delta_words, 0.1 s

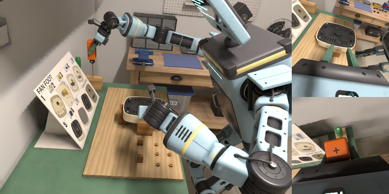R -271 413 1176, -53 85 -1, -2 0 100, 42. L 68 478 711, -1 51 86, 100 0 1, 40. Base. Camera 1450, 5 50 86, 100 -9 0

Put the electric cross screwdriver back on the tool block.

R right 1 down 9 away 1 tipaway 0 close 10 L right 0 B500500500
